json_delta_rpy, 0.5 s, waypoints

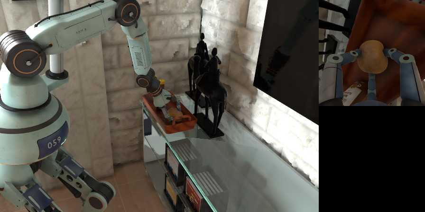R 264 545 576, 41 36 -84, -63 -56 -54, 55, tips 0 -35 147, 31 18 147, -31 18 147. Camera 705 -599 1272, -36 80 -47, 91 41 0

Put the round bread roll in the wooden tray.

{"arm": {"position": {"x": -0.3, "y": -0.4, "z": -3.5}, "rotation": {"roll": 0.1, "pitch": 0.0, "yaw": 0.1}, "grip": 0.50, "thumb": {"thumb_x": 0.0, "thumb_y": -12.0, "thumb_z": 0.0}, "index": {"index_x": 10.0, "index_y": 6.0, "index_z": 0.0}, "middle": {"middle_x": -10.0, "middle_y": 6.0, "middle_z": 0.0}}}
